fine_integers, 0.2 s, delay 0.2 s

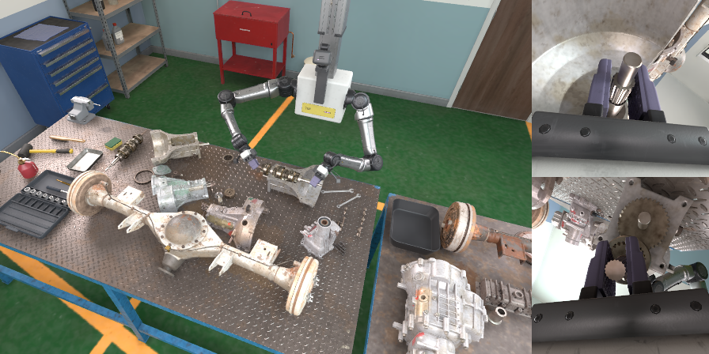R 533 -246 122, 39 73 -56, -85 5 -53, 15. L 555 107 122, 75 -36 -56, 59 -4 81, 21. Base. Camera 1880 295 1473, -67 -24 -70, -34 94 1
53326,-24584,12229,-16852,13758,2192,1494,55513,10696,12222,17294,13816,5094,2138,0,0,0

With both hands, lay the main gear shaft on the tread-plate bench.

53614,-24576,14231,-16888,13796,2175,1,55802,10639,14317,17286,13808,5102,49,-1,2,1
